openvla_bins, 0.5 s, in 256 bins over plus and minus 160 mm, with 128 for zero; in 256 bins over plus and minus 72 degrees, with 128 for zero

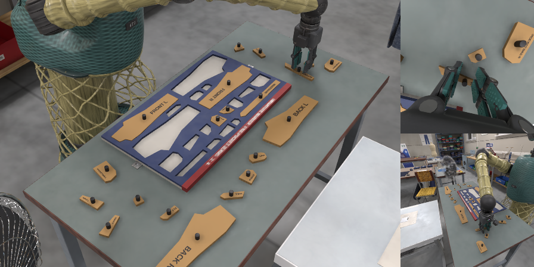R 356 -244 1620, 0 71 70, 80 42 -42, 32. Base. Camera 996, -1 -71 -71

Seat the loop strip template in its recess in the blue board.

128 131 131 128 128 128 73 128 128 128
